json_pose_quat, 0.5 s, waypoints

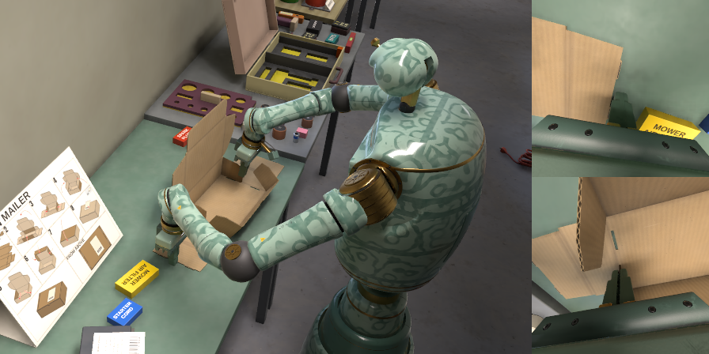R 521 -151 847, 16 0 -99, 0 100 0, 2. L 520 270 820, 0 0 -100, 0 100 0, 0. Base. Camera -122 1382 2115, 27 -74 -61, -90 -42 11
{"right": {"position": [0.521, -0.151, 0.847], "rotation": [0.079, 0.000, 0.997, -0.002], "gripper": 0.002}, "left": {"position": [0.520, 0.270, 0.820], "rotation": [0.001, -0.001, 1.000, -0.001], "gripper": 0.000}, "base": [0.000, 0.000, 0.000]}

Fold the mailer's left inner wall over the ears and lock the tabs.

{"right": {"position": [0.519, -0.151, 0.835], "rotation": [0.068, -0.003, 0.998, -0.003], "gripper": 0.000}, "left": {"position": [0.522, 0.269, 0.810], "gripper": 0.001}}
